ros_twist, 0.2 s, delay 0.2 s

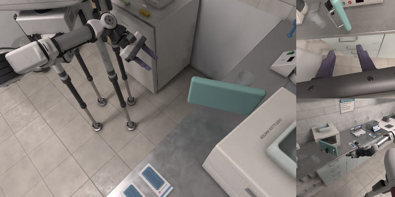R 359 429 256, 28 70 -66, 86 -49 -16, 46. Camera 908 463 863, -53 -6 -85, -1 100 -7

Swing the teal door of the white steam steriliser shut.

twist: {linear: {x: -0.067, y: 0.224, z: -0.052}, angular: {x: -0.06, y: -0.10, z: -0.41}}
gripper: {position: 0.046}
